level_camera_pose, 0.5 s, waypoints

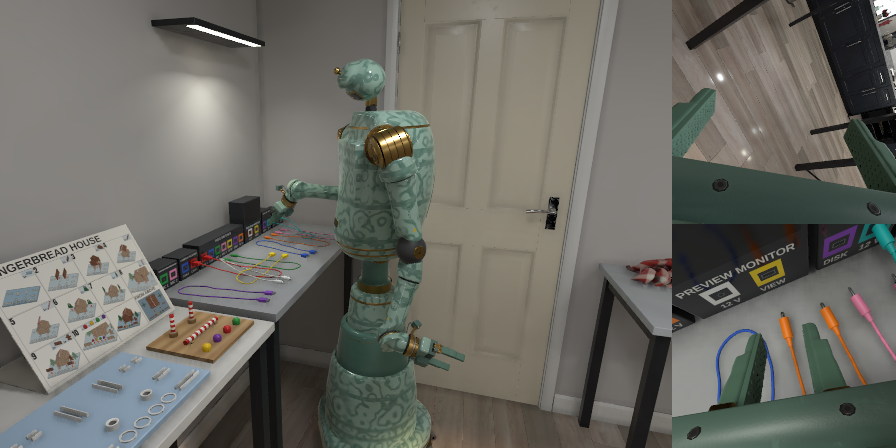R -285 486 1856, -57 77 30, 47 0 88, 32. L 367 746 1136, 94 32 -14, 14 -72 -68, 110. Base. Camera 1437, 0 26 97, 100 -1 0
R429621714443577530547500588032 L592687534594532486514428432110 B500500500

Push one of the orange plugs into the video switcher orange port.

R429626713444577531549500587032 L592686534
